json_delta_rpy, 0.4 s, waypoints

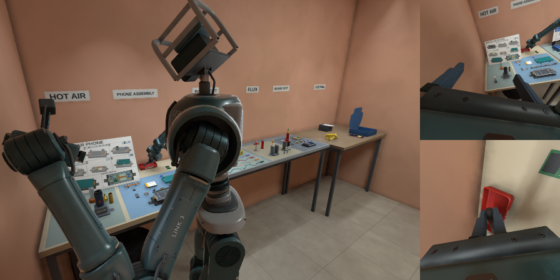R 359 -747 56, 37 -51 -78, -65 45 -61, 14. L 422 174 471, 44 -86 -25, -85 -31 -43, 110. Base. Camera 92 691 637, -11 -95 -29, -99 12 0

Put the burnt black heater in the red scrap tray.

{"right": {"position": {"x": 5.1, "y": -8.6, "z": 1.0}, "rotation": {"roll": -0.4, "pitch": 0.4, "yaw": -1.2}, "grip": 0.07}, "left": {"position": {"x": -0.2, "y": 0.0, "z": 0.0}}, "base": {"forward": -0.1, "left": 0.0, "turn_left": 0.0}}
